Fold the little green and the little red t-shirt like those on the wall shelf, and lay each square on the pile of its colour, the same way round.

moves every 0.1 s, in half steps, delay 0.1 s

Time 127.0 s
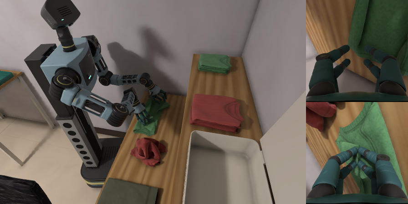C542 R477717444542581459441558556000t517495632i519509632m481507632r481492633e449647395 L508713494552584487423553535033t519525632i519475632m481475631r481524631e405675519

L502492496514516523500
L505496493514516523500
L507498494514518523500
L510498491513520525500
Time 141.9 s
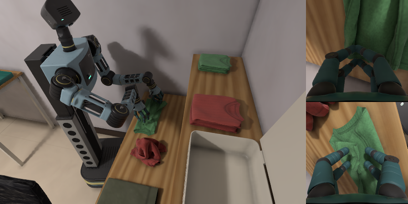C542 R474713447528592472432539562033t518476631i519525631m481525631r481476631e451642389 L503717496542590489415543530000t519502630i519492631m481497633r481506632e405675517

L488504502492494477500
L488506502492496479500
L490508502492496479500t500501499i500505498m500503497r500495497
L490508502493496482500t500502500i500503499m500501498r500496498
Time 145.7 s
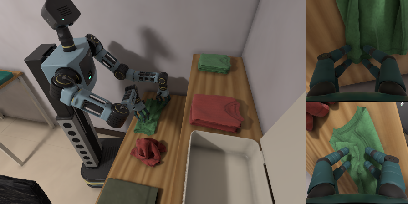C542 R474713447528592472432540562033t518476631i519525631m481525631r481476631e451642389 L510720494500600500415500553025t519521631i519480631m481480631r481521631e435659513

L497508501
L498504499
L498504499
hold
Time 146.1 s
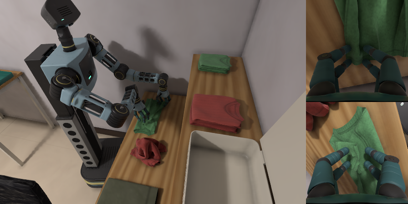C542 R474713447528592472432540562033t518476631i519525631m481525631r481476631e451642389 L510721494500600500415500553025t519521631i519480631m481480631r481520631e436659513

Lt499499500
Lr500500501
Lm500499500
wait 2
L497500501t500495500i500505500m500505500r500495500
hold
L495502502t500495500i500506500m500505500r500494500
Lt500495500i500506500m500505500r500495500
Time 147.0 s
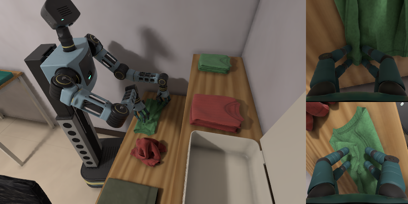C542 R474713447528592472432540562033t518476631i519525631m481525631r481476631e450642389 L510721494500600500415500553017t518516631i519483631m481483631r481517631e435659513

Lt500495500i500506500m500505500r500495500
L495502502t500495500i500506500m500505500r500495500
Lt500495500i500506500m500505500r500495500
Lt500495500i500506500m500505500r500495500
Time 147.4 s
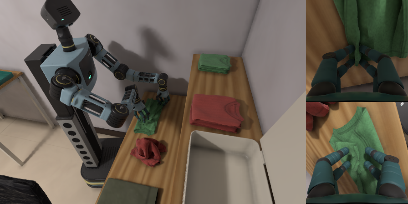C542 R474713447528592472432540562033t518476631i519525631m481525631r481476631e451642389 L509721494500600500415500553006t518511631i519489632m481488631r481511631e435660513

L495502502t501495500i500507499m500505500r500495500
Lt501494500i500505499m500506500r500494500
Lt500498499i500503498m500507499r500494499
Lm500508499r500493499
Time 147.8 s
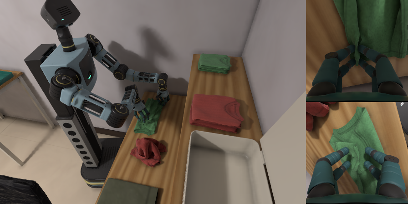C542 R474713447528592472432540562033t518476631i519525631m481525631r481476631e451642389 L509720494500600500415501553003t519508633i519489633m481491632r481509632e435660513

Lt500491496i500513494m500511495r500489495
Lt500481491i500528485m500526485r500475485
L497500501t500473484i500539473m500537472r500463473
L497496503498498499500t500472482i500542469m500539469r500460469
L497488503499494497500
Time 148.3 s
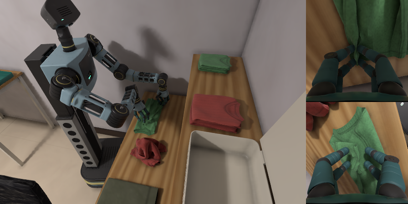C542 R474713447528592472432539562033t518476631i519525631m481525631r481476631e451642389 L509720494501600500415501553001t518507631i519490632m481492632r481508632e435660513

L495480502498492495500
L496474500498490490500
L496474500496488489500
L496478500496488489500
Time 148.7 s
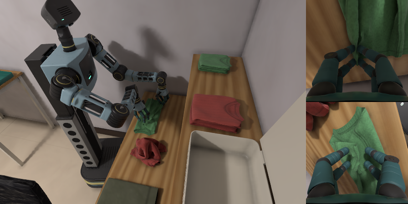C542 R474713447528592472432540562033t518476631i519525631m481525631r481476631e451642389 L509717494505600498413505548001t518507631i519490632m481492632r481508632e432663514

L497482501497490488500
L497488501497490488500
L495494502496490485500
L490496502493490482500
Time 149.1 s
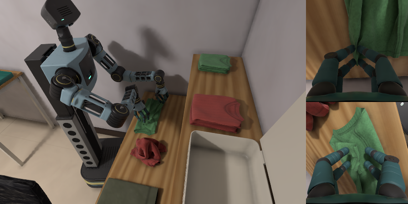C542 R474713447528592472432539562033t518476631i519525631m481525631r481476631e451642389 L509714495512599497410513543001t518507631i519490632m481492632r481508632e428665515

L488498503492490477500
L485498504493490475500
L485498504491490474500r500461470
L485498504491492476500
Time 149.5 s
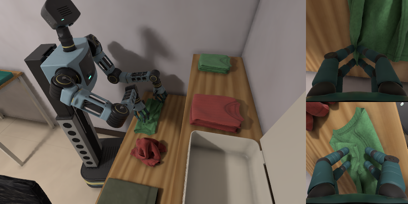C542 R474713447528592472432539562033t518476631i519525631m481525631r481476631e451642389 L507714495526596493411527537001t518507631i519490632m481492632r481508632e419670516

L485500504491494476500
L485502504492494477500
L485504504492494477500
L486506503491494476500
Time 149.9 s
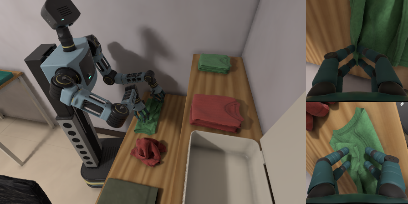C542 R474713447528592472432539562033t518476631i519525631m481525631r481476631e451642389 L505714496539592490414540532001t518507631i519490632m481492632r481508632e410674518

L486508503491494476500
L486512503491494476500
L486514503492494477500
L488514503492496479500
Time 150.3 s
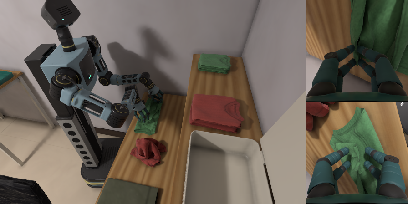C542 R474713447528592472432539562033t518476631i519525631m481525631r481476631e451642389 L504716496551585487419553527001t518506631i519490632m481492632r481508632e401676519

L488510502493496482500
L490508502495498487500
L493506501496498489500t501473483
hold
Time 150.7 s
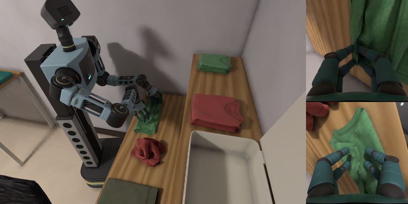C542 R474713447528592472432540562033t518476631i519525631m481525631r481476631e451642389 L502718496559580485424561523001t518506631i519490632m481492632r481508632e395677520

hold
hold
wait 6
L498496499501500503500
L498490499
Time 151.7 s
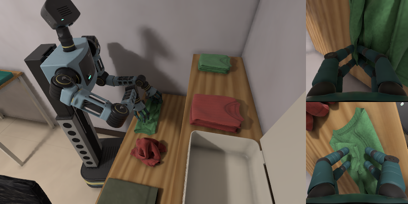C542 R474713447528592472432540562033t518476631i519525631m481525631r481476631e451642389 L502718496559579485424561523001t518506631i519490632m481492632r481508632e394677520

L501482498501500507500
L501476498502500510500
L503470499503500512500
L503468499503500512500
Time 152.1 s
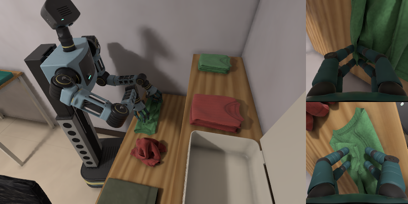C542 R474713447528592472432540562033t518476631i519525631m481525631r481476631e451642389 L503715496556582486422557524001t518506631i519490632m481492632r481508632e397676519

L503466499503500512500
L503470499503500512500
L503474499502500510500
L500482500
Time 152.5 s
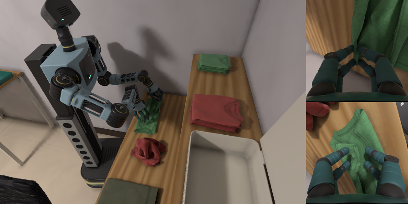C542 R474713447528592472432540562033t518476631i519525631m481525631r481476631e451642389 L503710496550586487418551525001t518506631i519490632m481492632r481508632e402676518

L496490500
L490496502499498497500
L483502504498498490500
L475504507497500486500e455506502
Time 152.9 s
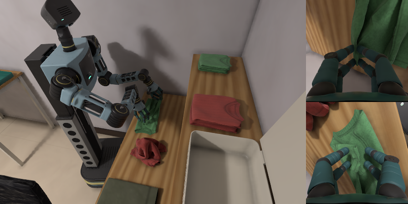C542 R474713447528592472432539562033t518476631i519525631m481525631r481476631e451642389 L502709496550585487418552524001t518506631i519490632m481492632r481508632e400676519

L473506508496500483500
L473508508495500482500
L478510506495500482500
L481510505496500483500
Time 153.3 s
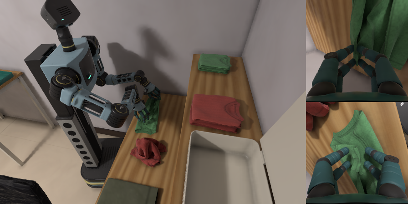C542 R474713447528592472432539562033t518476631i519525631m481525631r481476631e451642389 L498710497558580485424560523001t518506631i519490632m481492632r481508632e391677520

L488510502497500486500
L494512499497500488500
L498514499496500489500
L502516501498500490500
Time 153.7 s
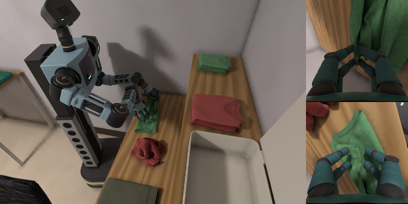C542 R474713447528592472432540562033t518476631i519525631m481525631r481476631e451642389 L497712498564575483428566522000t518506631i519489632m481492632r481508632e387677521

L503518499498500490500
L504520500498500490500
L503518497
L503516499499500493500
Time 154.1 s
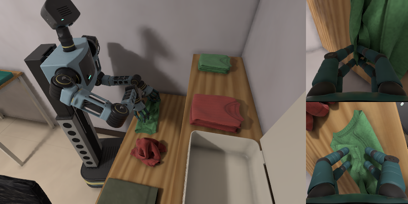C542 R474713447528592472432540562033t518476631i519525631m481525631r481476631e451642389 L498715498568571482432570521000t518506631i519489632m481492632r481508632e385677521

L503512499
L501510498
hold
hold
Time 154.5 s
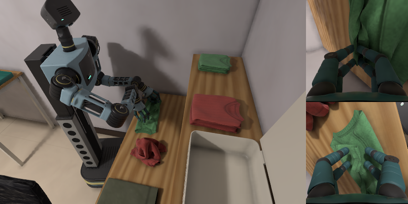C542 R474713447528592472432540562033t518476631i519525631m481525631r481476631e451642389 L499717497569570482433572521000t518506631i519489632m481492632r481508632e385677521

hold
L500498500
L504498500501500503500
L509498500502502505500
L512498497505502509500
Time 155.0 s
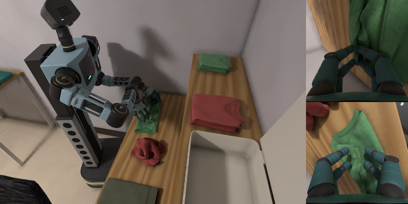C542 R474713447528592472432540562033t518476631i519525631m481525631r481476631e451642389 L500717497568571482432571521000t518506631i519489632m481492632r481508632e387677521

L515498496507504509500
L518498495506504511500
L519498495508504512500
L521496496507504514500
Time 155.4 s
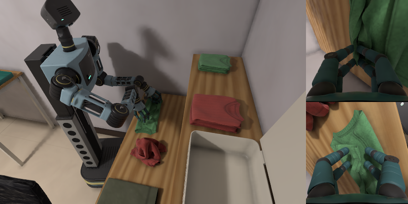C542 R474713447528592472432540562033t518476631i519525631m481525631r481476631e451642389 L503717497563576484429565525000t518506631i519489632m481492632r481508632e392677521

L521498496507504514500
L519498495507504514500
L517498496506504511500
L517498496506504511500
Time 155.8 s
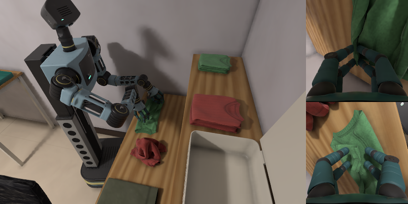C542 R474713447528592472432540562033t518476631i519525631m481525631r481476631e451642389 L506717496557581486424558530000t518506631i519489632m481492632r481508632e400676520

L519498497506506511500
L519500495506506511500
L519502495506506511500
L519502497506504511500
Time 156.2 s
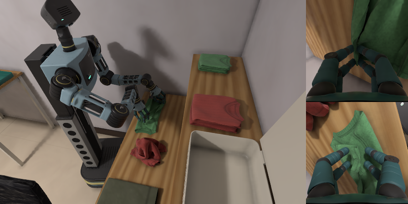C542 R474713447528592472432540562033t518476631i519525631m481525631r481476631e451642389 L509718495551585487422552534000t518506631i519489632m481492632r481508632e406675519

L516502498505504509500
L514500497505504509500
L512500498
L507500499503502503500
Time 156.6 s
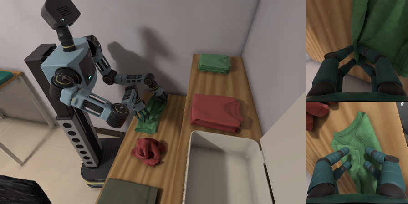C542 R474713447528592472432540562033t518476631i519525631m481525631r481476631e451642389 L512718495546588488420547537000t518506631i519490632m481492632r481508632e412673519

hold
hold
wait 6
L497498501499500497500
L495498502495498491500
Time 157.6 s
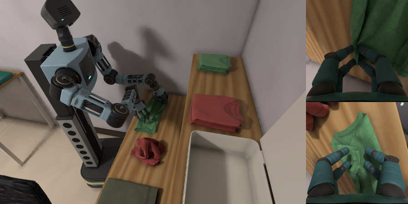C542 R474713447528592472432540562033t518476631i519525631m481525631r481476631e451642389 L513718495546588488420547538000t518506631i519490632m481492632r481508632e413673519

L492500503492496483500
L489500504490494478500
L488500503492494479500
L488500503493494482500m500539470r500462471
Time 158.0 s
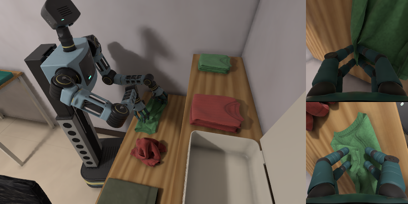C542 R474713447528592472432539562033t518476631i519525631m481525631r481476631e451642389 L512718495554583486424555534000t518506631i519490632m481492632r481508632e406675520

L488500502495496491500t501483489i500531480m500529480r500472481
L490502502500498500500t501502498i500508494m500505494r500495495
L490502502502498510500t500515500i500490498m500487498r500513499
L490502502505498518500t500517501i500486499m500485499r500516500
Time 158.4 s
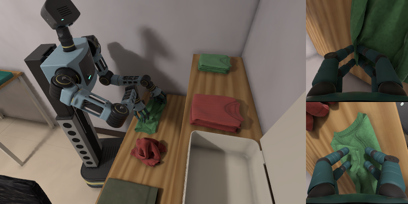C542 R474713447528592472432540562033t518476631i519525631m481525631r481476631e451642389 L510719496558580485426559531002t519509630i519490631m481491631r481508630e404675520

L490500502506498527500t500516501i500484500m500484500r500518500
L488502503506498531500t500509501i500492501m500492501r500508501
L490502502506498535500t500508501i500498500m500498500
L489504504508498536500
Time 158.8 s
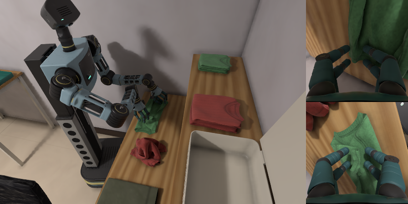C542 R474713447528592472432540562033t518476631i519525631m481525631r481476631e451642389 L509719496546588488418547532029t518521630i519476631m481476631r481523630e410674518

L489502504509498539500t500507502i500501500m500501500r500502501
L488500503509498539500t500504501r500501500
L488498502510498537500t500498500i500506499m500506499r500494499
L491496500509500534500t500493498i500512497m500511497r500488496
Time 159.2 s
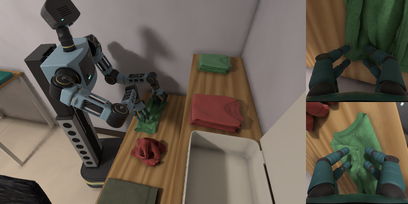C542 R474713447528592472432540562033t518476631i519525631m481525631r481476631e451642389 L507719497526596493409527532031t518524631i519477631m481477631r481522631e419670517

L493494501508500532500t500490498i500514496m500513496r500486496
L493494501508500532500t500494499i500508498m500508498r500492498
L496494500508498532500i500502500m500502500r500498500
L496496500508498532500t500500501i500498502m500499502r500501502
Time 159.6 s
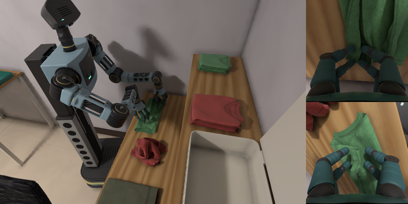C542 R474713447528592472432540562033t518476631i519525631m481525631r481476631e451642389 L505719497507600498406507533010t518515629i519489628m481488628r481510628e428665515

L494496499507498529500t500501501i500497502m500497502r500503502
L491496500508498527500t500501501i500497501
L491496500508498523500i500498501m500498501
L490496502505498519500m500498501r500502501
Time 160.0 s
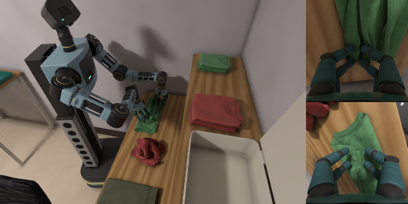C542 R474713447528592472432540562033t518476631i519525631m481525631r481476631e451642389 L504719497490599502406490532014t518516630i519486630m481486630r481512630e436659513

L490496502503498514500i500499501
L488498503502498510500
L483498504503498508500i500499500m500499500
L483498504
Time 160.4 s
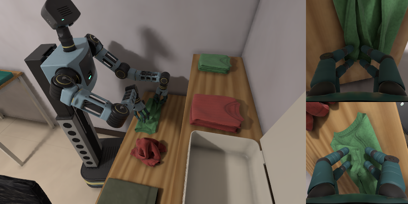C542 R474713447528592472432540562033t518476631i519525631m481525631r481476631e451642389 L503718498482598504407481530015t518516630i519485631m481485630r481514630e438657512

L481498503502500505500t500501501r500501500
L483500504
L485500504501498503500
hold
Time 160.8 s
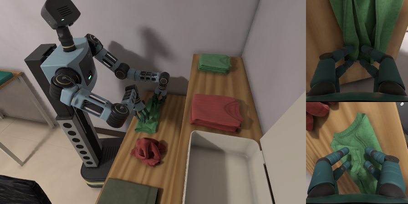C542 R474713447528592472432540562033t518476631i519525631m481525631r481476631e451642389 L500718498479598505407478530017t518517631i519484630m481484630r481514630e437658512

L493498501
hold
hold
hold
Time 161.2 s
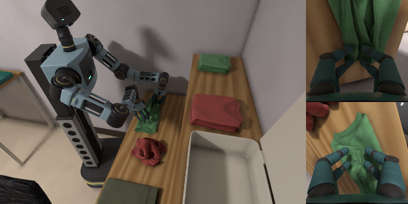C542 R474713447528592472432540562033t518476631i519525631m481525631r481476631e451642389 L499718499479598505407478529017t518517631i519484630m481484630r481515630e436658512

L500498500
hold
L505498498500502500500
L510500498
L515498496499504497500
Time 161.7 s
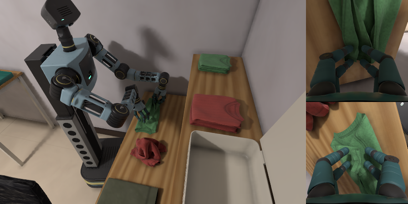C542 R474713447528592472432540562033t518476631i519525631m481525631r481476631e451642389 L500718499478597506407478529017t518517631i519484630m481484630r481515630e438657512

L517498496
L519498495498504495500
L519498495498504495500t500506500i500493501m500493501r500508501
L519500495498504495500
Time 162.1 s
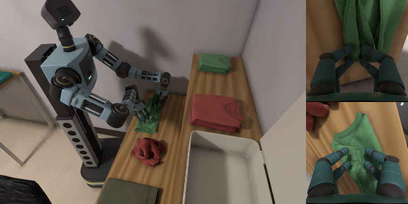C542 R474713447528592472432540562033t518476631i519525631m481525631r481476631e451642389 L503719498480598505407479531017t518517631i519484630m481484630r481515630e440655512

L519498495498504495500
L519498497498502495500i500497500
L517498496497502492500r500502500
L512498497497502492500
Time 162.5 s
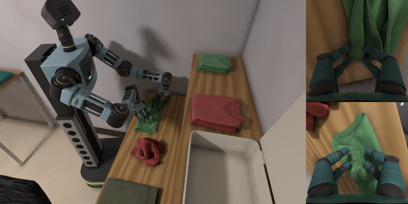C542 R474713447528592472432540562033t518476631i519525631m481525631r481476631e451642389 L508719497483598504407483533029t518523631i519477631m481478631r481522631e443651511

L510498498497502492500
L504494500497502492500
L502490501498500490500
L500482500498500488500
